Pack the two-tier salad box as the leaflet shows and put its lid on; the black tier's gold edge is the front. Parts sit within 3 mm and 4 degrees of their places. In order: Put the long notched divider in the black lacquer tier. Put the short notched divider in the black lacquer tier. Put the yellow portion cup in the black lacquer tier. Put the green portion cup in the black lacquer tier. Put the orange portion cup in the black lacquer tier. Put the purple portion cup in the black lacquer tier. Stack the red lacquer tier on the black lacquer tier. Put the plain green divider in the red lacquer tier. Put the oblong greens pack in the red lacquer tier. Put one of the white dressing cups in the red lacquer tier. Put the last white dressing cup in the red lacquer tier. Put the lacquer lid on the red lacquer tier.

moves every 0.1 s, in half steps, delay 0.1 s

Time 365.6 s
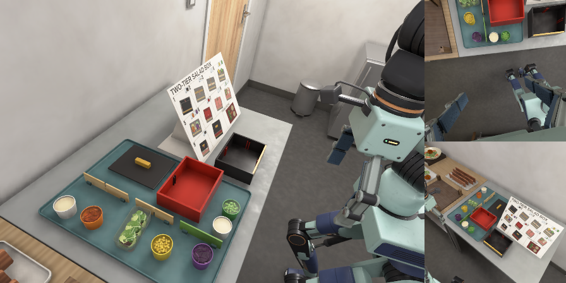C540 R567584324499600500527500596138e645523364

hold
B502501499
B506505498
B512511496
B518517494
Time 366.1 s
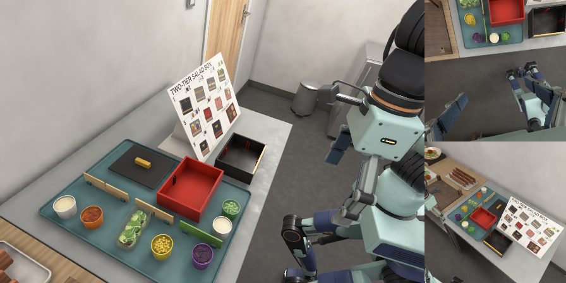C540 R565584324499600500527500596138e644523364

B524521492
B529525490
B533529489
B536531488
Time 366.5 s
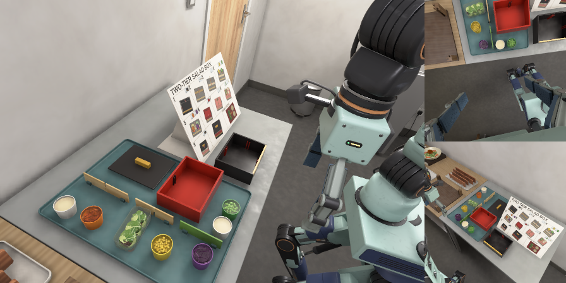C540 R551584320499600500530500595138e632522359

B539533487
B541535486
B541536486
B541536486
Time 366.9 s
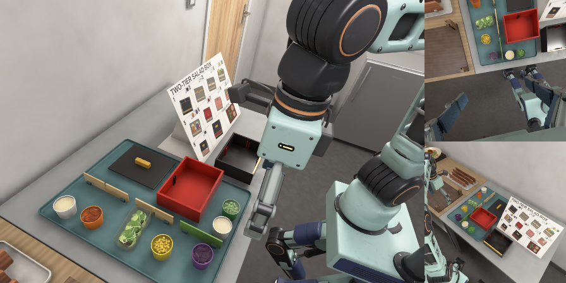C540 R528584315499600500534500594138e611523351

B540534487
B537532487
B534529488
B530526490
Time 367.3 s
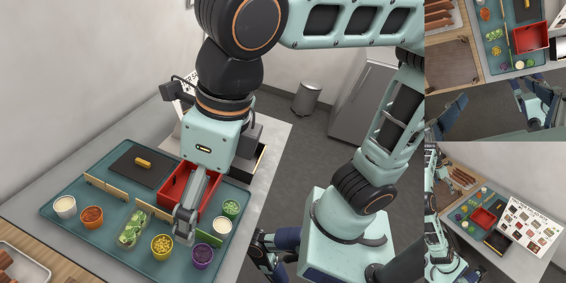C540 R505584312499600500538500593138e589523344

B525522492
B520517493
B515513495
B509508497
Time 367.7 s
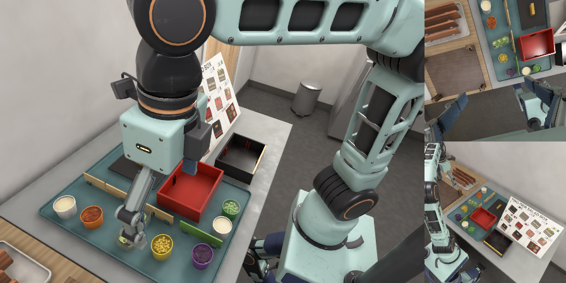C540 R491584310499600500540500592138e575523340

hold
hold
hold
hold
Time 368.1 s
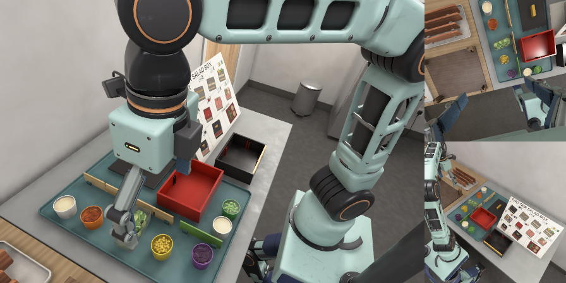C540 R490584310499600500540500592138e572523339

R492508509500500500460
R484518519500500500460
R468534539500500500460
R456546553500500500460
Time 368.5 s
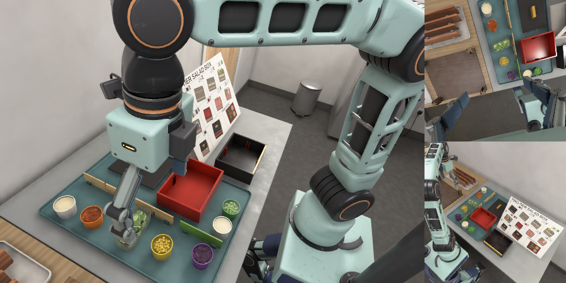C540 R487587313499600500540500592128e571523339

R445556567500502500460
R439562576500502500460
R436564580500500500460
R434562581500500502460
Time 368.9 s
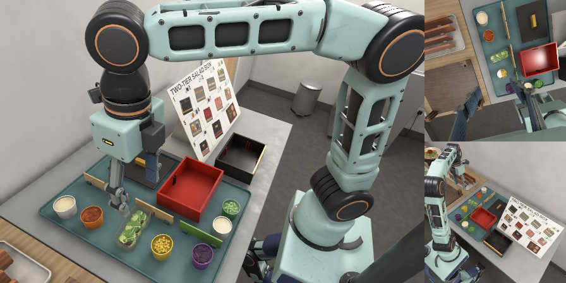C540 R475599328500600500540500591071e563525340

R434562581500502502462
R436562580
R437564578
R437566578
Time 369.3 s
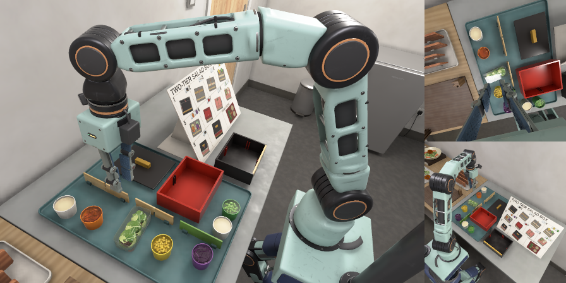C540 R461613346500600500541500591026e549530344

R437568578
R439570574500502500500
R440574570
R445576565
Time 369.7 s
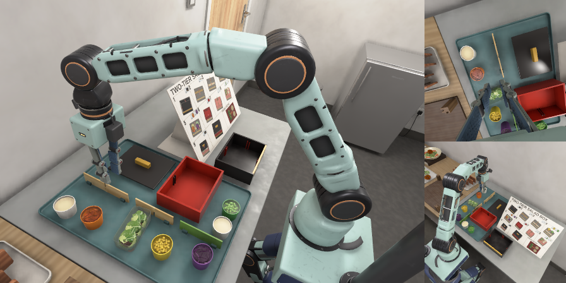C540 R448628363501600499542500591026e534540350

R455568555
R466556540
R477540524
R487526514
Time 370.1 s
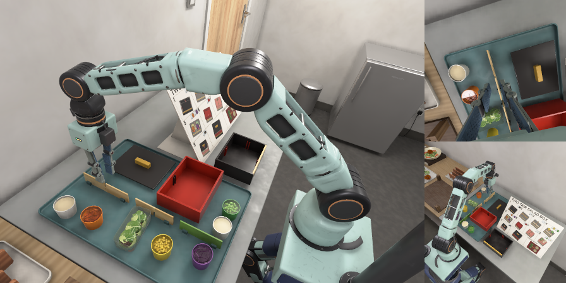C540 R439642374501600499542500591026e523552356

R495510507
R498502502
hold
hold
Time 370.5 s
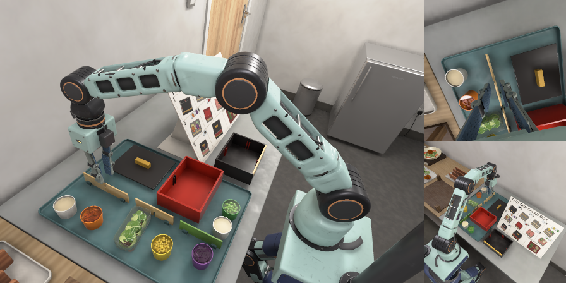C540 R438644375501600500542500591026e521554357

hold
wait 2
R498512500
R498524498
R498540498
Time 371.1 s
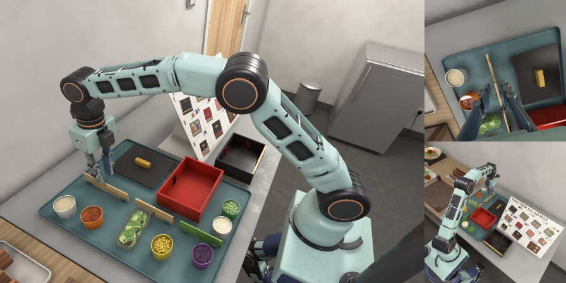C540 R438645375500600500542500591026e521555357

R500548500
R500542500
R500528500
R500512500
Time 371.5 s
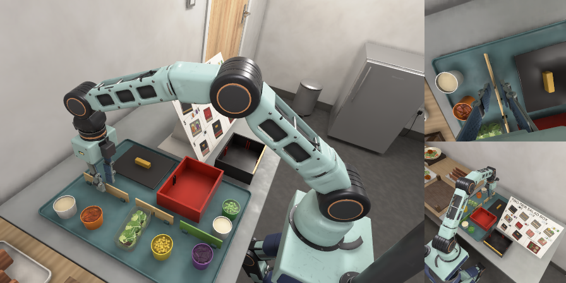C540 R438654375501600500542500591026e519557357

hold
hold
R500500500500500502474
hold
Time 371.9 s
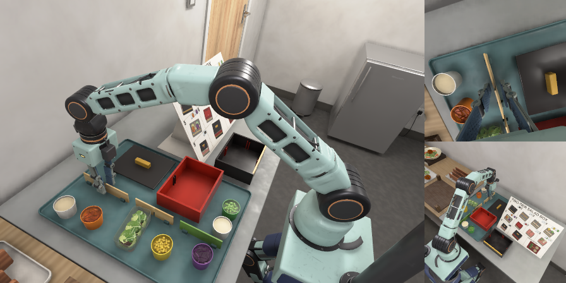C540 R438656375501600500542500591026e518558357

hold
hold
hold
hold
